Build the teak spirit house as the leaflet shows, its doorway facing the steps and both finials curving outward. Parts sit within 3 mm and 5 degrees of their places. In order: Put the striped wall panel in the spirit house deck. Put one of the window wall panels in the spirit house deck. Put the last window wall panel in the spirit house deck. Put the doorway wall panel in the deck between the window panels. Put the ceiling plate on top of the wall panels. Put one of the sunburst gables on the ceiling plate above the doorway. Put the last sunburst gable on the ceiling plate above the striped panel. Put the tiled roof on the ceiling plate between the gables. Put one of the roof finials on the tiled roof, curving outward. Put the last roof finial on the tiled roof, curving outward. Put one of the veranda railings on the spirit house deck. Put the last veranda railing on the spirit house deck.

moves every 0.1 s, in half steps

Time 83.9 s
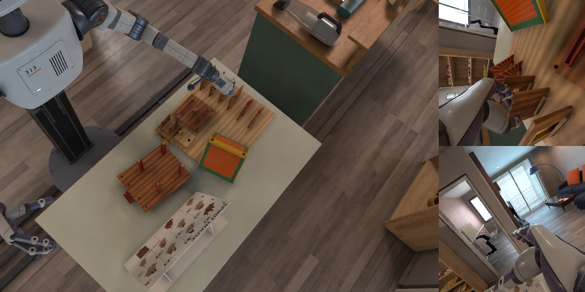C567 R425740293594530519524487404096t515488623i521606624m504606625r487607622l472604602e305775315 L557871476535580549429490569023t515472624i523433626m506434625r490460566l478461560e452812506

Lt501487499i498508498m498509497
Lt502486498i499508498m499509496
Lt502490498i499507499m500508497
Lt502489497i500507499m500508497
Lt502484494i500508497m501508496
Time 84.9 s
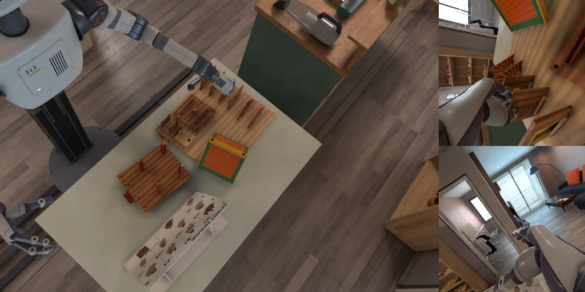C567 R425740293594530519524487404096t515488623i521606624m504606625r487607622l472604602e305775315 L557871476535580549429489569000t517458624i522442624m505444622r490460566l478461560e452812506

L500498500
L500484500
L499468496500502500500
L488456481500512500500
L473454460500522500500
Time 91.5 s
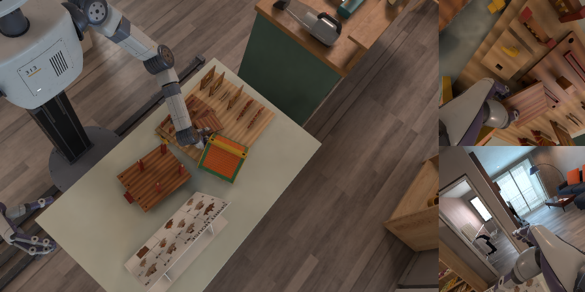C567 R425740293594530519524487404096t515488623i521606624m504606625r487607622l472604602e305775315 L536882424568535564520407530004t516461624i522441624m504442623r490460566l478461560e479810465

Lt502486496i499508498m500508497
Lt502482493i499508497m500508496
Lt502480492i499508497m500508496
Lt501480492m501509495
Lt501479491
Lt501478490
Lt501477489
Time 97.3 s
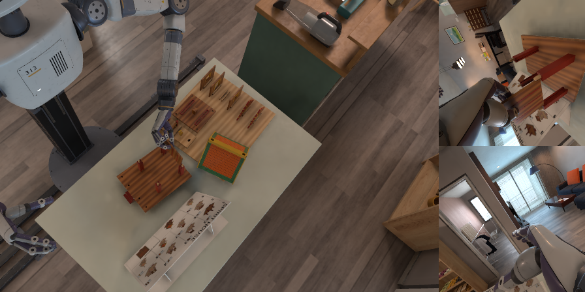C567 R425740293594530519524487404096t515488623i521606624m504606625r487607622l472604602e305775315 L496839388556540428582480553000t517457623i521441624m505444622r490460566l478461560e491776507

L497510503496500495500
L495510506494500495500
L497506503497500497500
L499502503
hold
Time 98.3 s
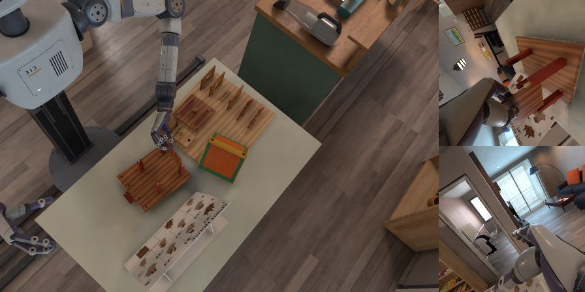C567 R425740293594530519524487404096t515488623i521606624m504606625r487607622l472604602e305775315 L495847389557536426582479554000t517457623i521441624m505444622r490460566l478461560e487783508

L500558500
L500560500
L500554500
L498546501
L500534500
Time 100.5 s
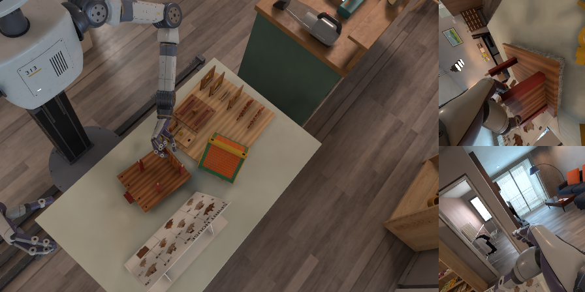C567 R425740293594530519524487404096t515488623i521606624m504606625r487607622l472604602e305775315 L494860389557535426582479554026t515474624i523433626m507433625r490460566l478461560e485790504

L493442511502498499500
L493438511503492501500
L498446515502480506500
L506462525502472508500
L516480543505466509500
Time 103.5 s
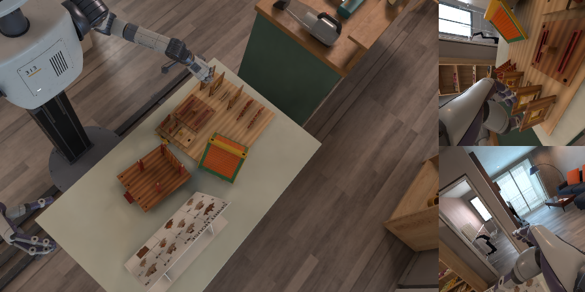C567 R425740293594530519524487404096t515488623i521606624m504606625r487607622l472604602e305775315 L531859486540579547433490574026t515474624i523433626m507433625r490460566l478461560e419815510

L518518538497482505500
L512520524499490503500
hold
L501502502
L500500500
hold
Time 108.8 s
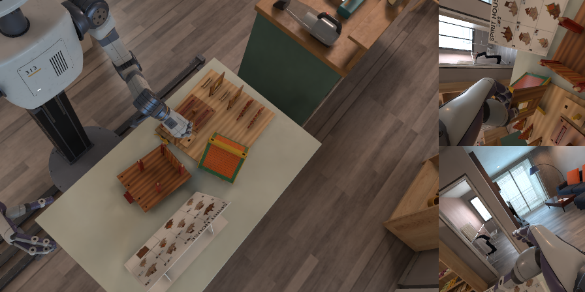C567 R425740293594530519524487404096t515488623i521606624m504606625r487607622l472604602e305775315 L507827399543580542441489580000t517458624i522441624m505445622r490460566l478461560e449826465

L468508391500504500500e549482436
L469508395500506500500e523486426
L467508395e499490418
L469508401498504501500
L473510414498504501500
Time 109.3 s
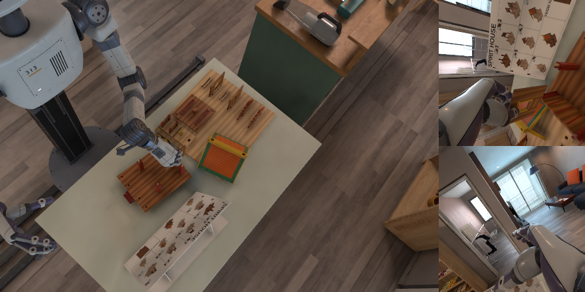C567 R425740293594530519524487404096t515488623i521606624m504606625r487607622l472604602e305775315 L498829371545579541444489582000t517458624i522441624m505445622r490460566l478461560e454822445

L481516441498504501500
L490520468
L496516487
hold
hold
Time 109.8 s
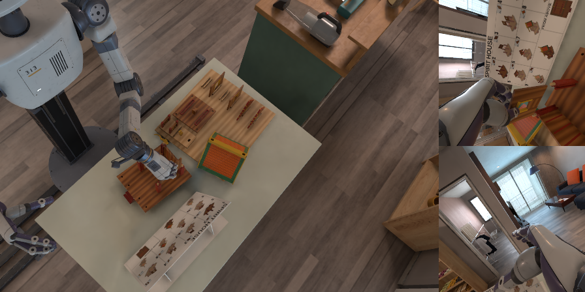C567 R425740293594530519524486404096t515488623i521606624m504606625r487607622l472604602e305775315 L496833362545580540445490583000t517458624i522441624m505445622r490460566l478461560e452821439

hold
hold
L501500504499502503500
L502502506499504504500
L502502506499504504500e511500509
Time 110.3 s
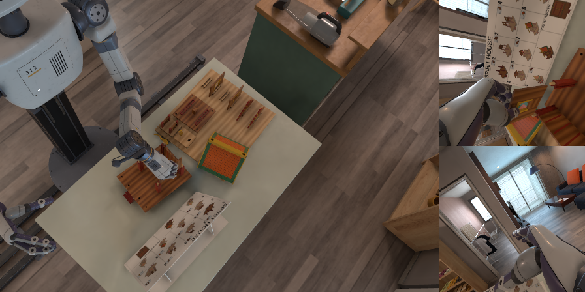C567 R425740293594530519524487404096t515488623i521606624m504606625r487607622l472604602e305775315 L496833363545581539447489584000t517458624i522441624m505445622r490460566l478461560e452821440

L502502506497504505500e518498511
L501502504498504507500
L503506503498504507500e519496513
L501508502
L501510502e516496512
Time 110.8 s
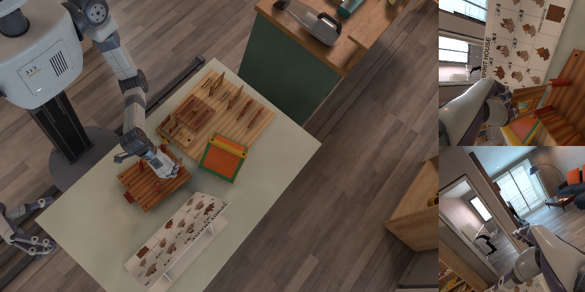C567 R425740293594530519524487404096t515488623i521606624m504606625r487607622l472604602e305775315 L496834364542583536450488586000t517458624i522441624m505445622r490460566l478461560e456820443

L500512500e513496508
L502510499e515496508
L500510500e513496507
L501508502e511498507
L501506502
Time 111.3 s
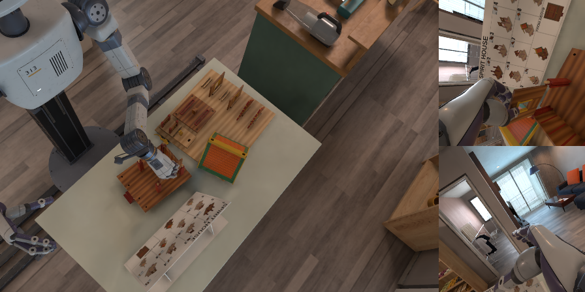C567 R425740293594530519524487404096t515488623i521606624m504606625r487607622l472604602e305775315 L496837364542583536450488586000t517458624i522441624m505445622r490460566l478461560e460819445

L500506500
L499508498502500499500
L497510497503500497500
L494510495505500494500
L494506495505500494500
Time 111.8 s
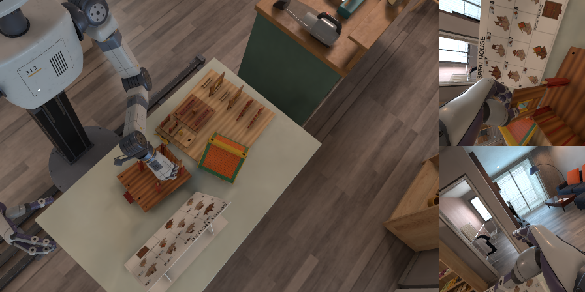C567 R425740293594530519524487404096t515488623i521606624m504606625r487607622l472604602e305775315 L496839364544582538450487585000t517458624i522441624m505445622r490460566l478461560e459820445

hold
hold
hold
L500514500
L497530499502500499500
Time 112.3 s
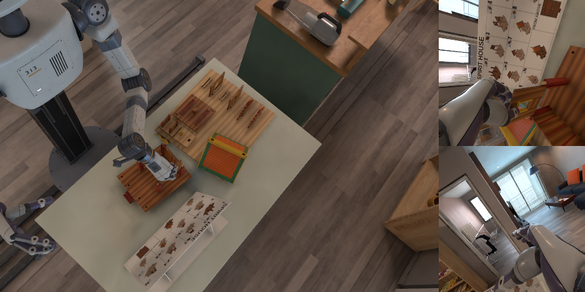C567 R425740293594530519524487404096t515488623i521606624m504606625r487607622l472604602e305775315 L496840363545581539449487585000t517458624i522441624m505445622r490460566l478461560e459820444

L498546501
L498554501
L500558500
L500556500
L500554500
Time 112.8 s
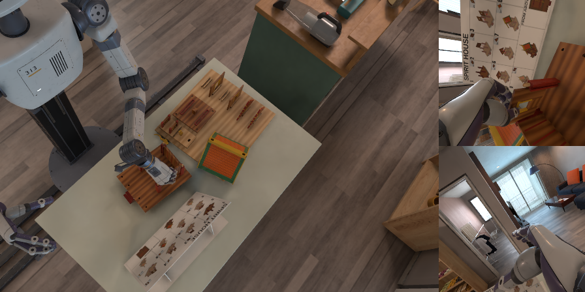C567 R425740293594530519524487404096t515488623i521606624m504606625r487607622l472604602e305775315 L495854363545580540449486585000t517458624i522441624m505445622r490460566l478461560e456821446

L500548500
L500532500
L498520501
hold
L500504500
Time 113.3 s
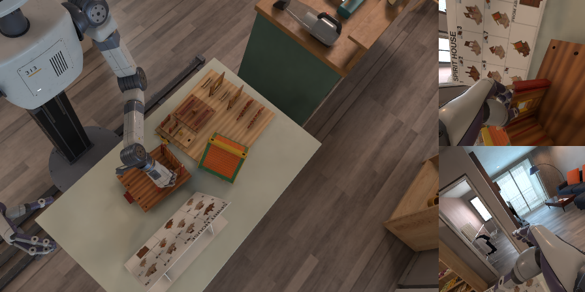C567 R425740293594530519524487404096t515488623i521606624m504606625r487607622l472604602e305775315 L495862363545580539449487585000t517458624i522441624m505445622r490460566l478461560e455822447

hold
L500500500
Lt500483493i499507498m500506498
Lt500494498i500502499m500502499
Lt500501500i500499500m500499500
Lt500503500i500497500m500497500
L500498500t500505500i500495500m500495500
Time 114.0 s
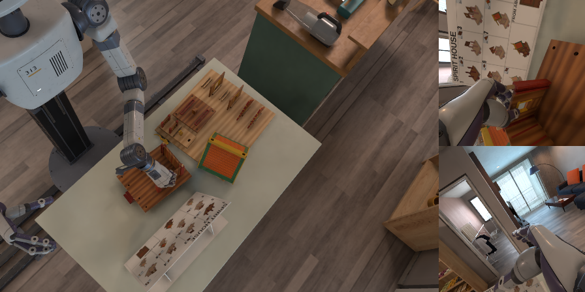C567 R425740293594530519524487404096t515488623i521606624m504606625r487607622l472604602e305775315 L495862363545580539449487585005t517460624i522438625m505442622r490460566l478461560e455822447

L497486497t499515500i501489501m501488502
L494468494t498513500i501493501m501491502
L489444491t498509500i501499501m501496502
L491432497m501500501
L510446531500496500500
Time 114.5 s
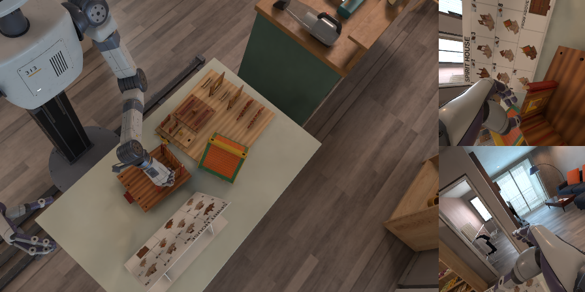C567 R425740293594530519524487404096t515488623i521606624m504606625r487607622l472604602e305775315 L493850363545580539449487585026t515474624i523433626m506433625r490460566l478461560e455822445

L531472572500494500500e522500558
L544494599499492498500e525502585
L548504604499492498500
L548510604500492500500
L545510601500494500500m500499500
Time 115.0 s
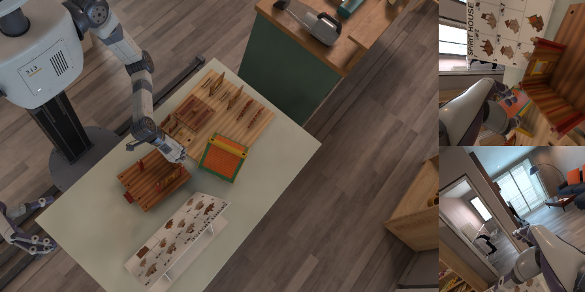C567 R425740293594530519524486404096t515488623i521606624m504606625r487607622l472604602e305775315 L505849388543580541444488582026t515474624i523433626m506433625r490460566l478461560e460822466

L546512601502494499500
L548512600500494500500
L552512599500494500500
L556512598499494498500e514466584
L560512596499492498500
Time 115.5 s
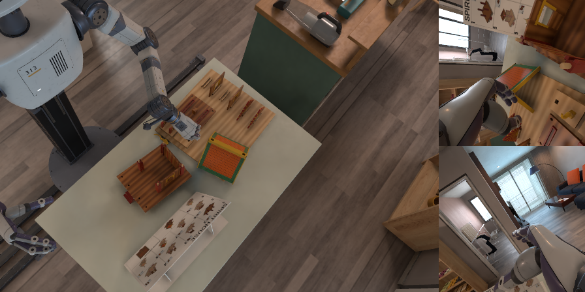C567 R425740293594530519524487404096t515488623i521606624m504606625r487607622l472604602e305775315 L518852414541580544439488579026t515474624i523433626m506432625r490460566l478461560e463816490

L562510591500492500500
L566510590500494500500
L571510587500494500500
L575512585500494500500
L576512581499494498500
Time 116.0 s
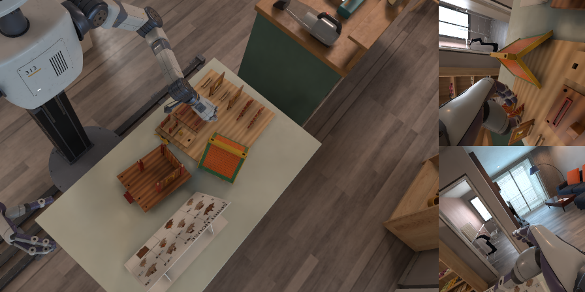C567 R425740293594530519524487404096t515488623i521606624m504606625r487607622l472604602e305775315 L537855437538580546435488575026t515474624i523433626m506432625r490460566l478461560e466806506

L577512578499494498500
L579512578500494500500
L581510577500492500500
L578510576499494498500
L573512571499494498500
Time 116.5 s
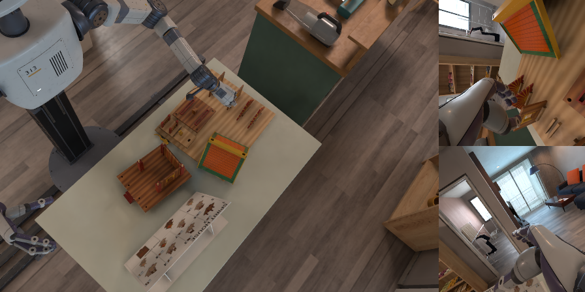C567 R425740293594530519524487404096t515488623i521606624m504606625r487607622l472604602e305775315 L557858458536580548430489571026t515474624i523433626m506432625r490460566l478461560e470798512

L564514562
L545518542500496500500
L525518526
L510514512
hold
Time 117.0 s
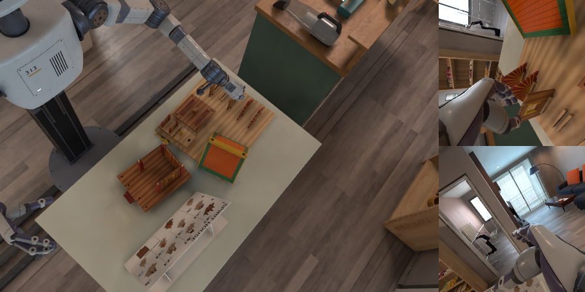C567 R425740293594530519524487404096t515488623i521606624m504606625r487607622l472604602e305775315 L566862466535580549429489569026t515474624i523433626m506432625r490460566l478461560e473796511

hold
hold
L503510501
L504520505499500498500
L505528509
L505530509
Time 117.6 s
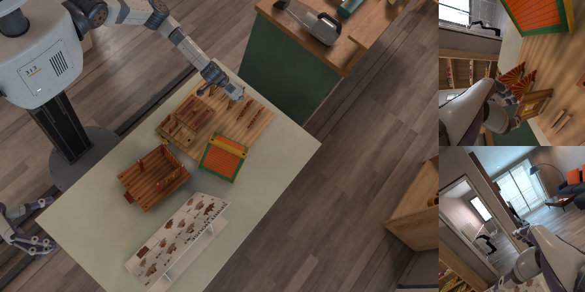C567 R425740293594530519524487404096t515488623i521606624m504606625r487607622l472604602e305775315 L567866467536580548429490569026t515474624i523433626m506432625r490460566l478461560e472798510

L507528508
L506522506
L503514503
hold
hold
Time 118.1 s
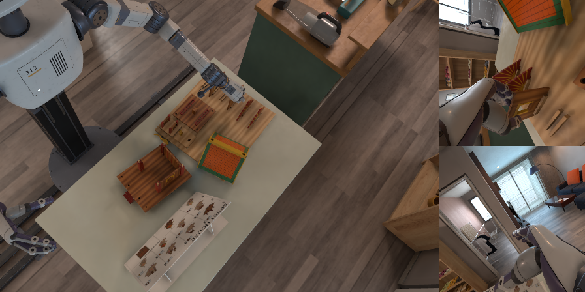C567 R425740293594530519524487404096t515488623i521606624m504606625r487607622l472604602e305775315 L568871469536580548429490569026t515474624i523433626m506432625r490460566l478461560e472799508

hold
Lt500491501i499505500m498505501
Lt501488500i498509498m498508498
Lt501487499i498509498m498509497
Lt502486497i499510497m500509496
Li500508497m500508497
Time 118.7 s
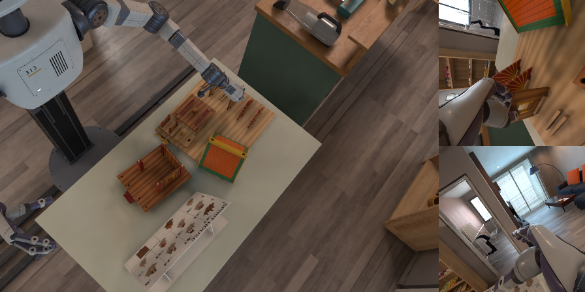C567 R425740293594530519524487404096t515488623i521606624m504606625r487607622l472604602e305775315 L568871469536580548429490569004t516461624i521442624m504442622r490460566l478461560e472799508

Lt502486495i500509496m500507497
Lt502481493i499510496m500508497
Lt502479491m501508496
Lt501480492
Lm501509495
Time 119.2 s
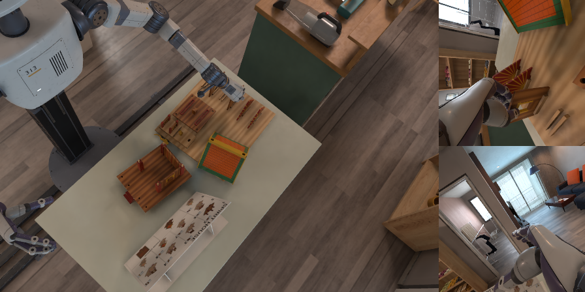C567 R425740293594530519524487404096t515488623i521606624m504606625r487607622l472604602e305775315 L568871469536580548429490569000t517459624i521443624m504445622r490460566l478461560e472799508

hold
hold
L500484500
L500462500
L500436500e513462529
L496418495500502500500
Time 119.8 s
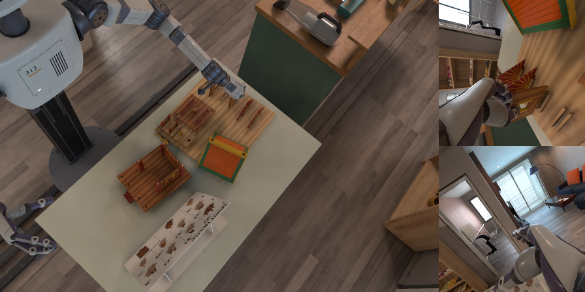C567 R425740293594530519524487404096t515488623i521606624m504606625r487607622l472604602e305775315 L568864469536580548429490569000t517459624i521443624m505446621r490460566l478461560e473795512

L477412480500504500500
L454420460501506502500
L436432443501506502500
L429444434500504500500
L423454430500504500500
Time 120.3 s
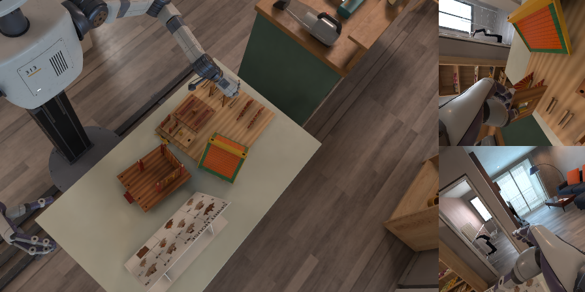C567 R425740293594530519524487404096t515488623i521606624m504606625r487607622l472604602e305775315 L556844458538580547432490573000t517459624i521443624m505446621r490460566l478461560e473788519

L423456428500506500500
L423458430
L421460429501504502500
L421462429501506502500
L420466427
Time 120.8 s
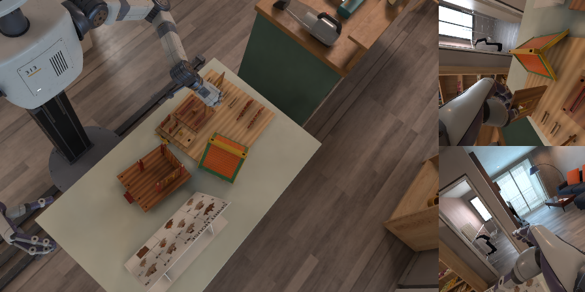C567 R425740293594530519524487404096t515488623i521606624m504606625r487607622l472604602e305775315 L535833439540580545436490576000t517459624i521443624m505446621r490460566l478461560e473793514

L420472425500504500500
L419478423500506500500
L418484425501506502500
L415488424501506502500
L417494423
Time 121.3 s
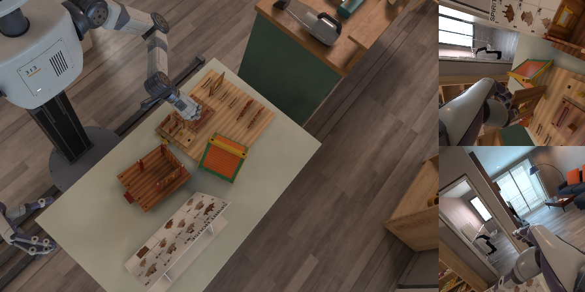C567 R425740293594530519524487404096t515488623i521606624m504606625r487607622l472604602e305775315 L513827419542580543439490579000t517459624i521443624m505446621r490460566l478461560e472806497

L416498422500504500500
L415502422500506500500
L415506424500506500500
L415510424501506502500e477532413
L418510425e475526414
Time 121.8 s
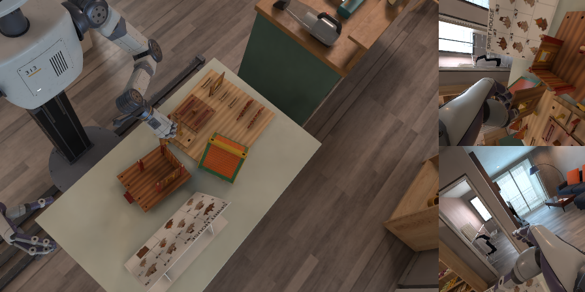C567 R425740293594530519524487404096t515488623i521606624m504606625r487607622l472604602e305775315 L491828399544580541443490582000t517459624i521443624m505446621r490460566l478461560e467817474

L423510430500504500500
L433512439500504500500
L453518458
L474520477500502500500
L489516491
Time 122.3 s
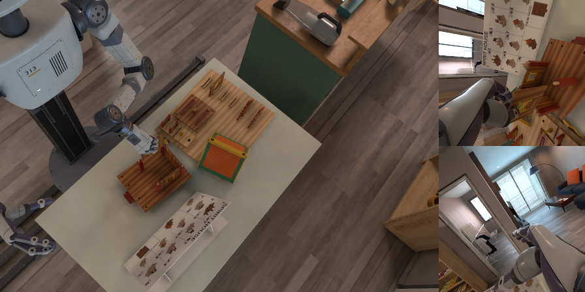C567 R425740293594530519524487404096t515488623i521606624m504606625r487607622l472604602e305775315 L476832385545580540445489583000t517459624i521443624m505446621r490460566l478461560e460821460

hold
hold
hold
hold
L503500501499500504500
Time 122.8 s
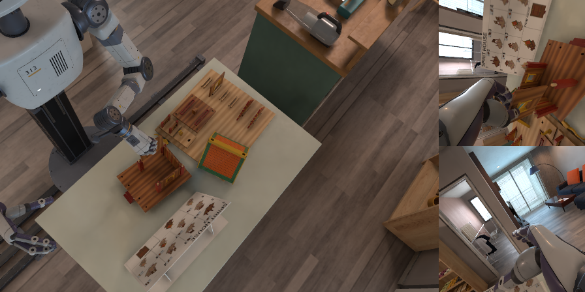C567 R425740293594530519524487404096t515488623i521606624m504606625r487607622l472604602e305775315 L476833385545580540445490583000t517459624i521443624m505446621r490460566l478461560e460822460

L503500503501500508500
L503502503501500508500
L505502503501500508500
L505504503501500510500
L503504503499500509500
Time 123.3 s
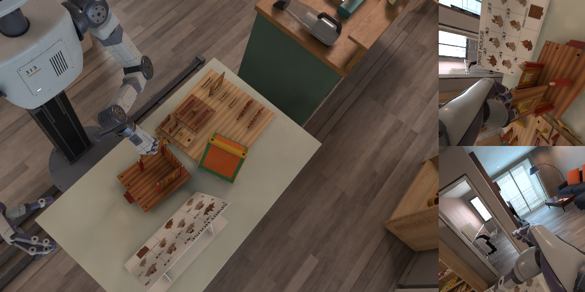C567 R425740293594530519524487404096t515488623i521606624m504606625r487607622l472604602e305775315 L477834386539583540446485583000t517459624i521443624m505446621r490460566l478461560e460822461

L501506502500500506500
L501510502
L502512499
L500512500
L500510500
